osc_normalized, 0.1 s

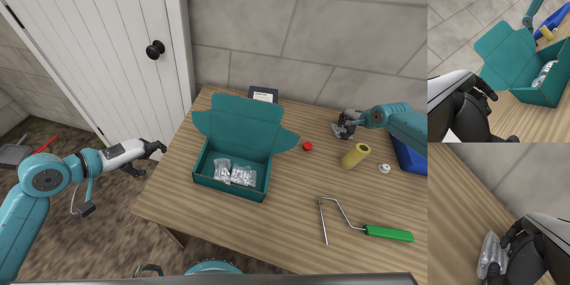R 601 -511 -2, 0 0 -100, 97 -25 0, 16, tips 17 24 105, 18 67 107, 6 44 69. L 400 159 122, 28 -33 -90, -58 69 -43, 44, tips 15 -7 120, 14 -88 120, 6 -43 75. Base. Head -1 53. Camera 134 -1 558, 60 -1 -80, -2 -100 0

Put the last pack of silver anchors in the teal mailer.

[0.000, 0.003, 0.066, 0.000, 0.000, 0.000, 0.80, 0.000, 0.000, 0.000, 0.000, 0.000, 0.000, 0.000, 0.000, -0.006, 0.000, 0.000, 0.000, 0.000, 0.000, 0.000, 0.09, 0.000, 0.000, 0.000, 0.000, 0.000, 0.000, 0.000, 0.000, 0.000, 0.000, 0.000, 0.000, 0.000, 0.000]
